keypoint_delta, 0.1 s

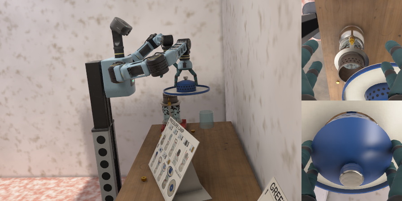R 182 255 1557, -1 100 1, -99 -1 14, 104, tips 19 -60 132, 19 61 132, -19 60 132, -19 -60 132. L 105 224 1767, 0 100 1, 99 0 -14, 95, tips 18 56 132, 19 -55 131, -19 -56 131, -19 56 131. Base. Camera 1414, -2 21 98, 100 9 0

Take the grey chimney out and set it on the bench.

R548499454489499499518502496t499523504i500463504m500462502r500538502 L492499443504500496495501497t500500500i500500500m500500500 B500500500
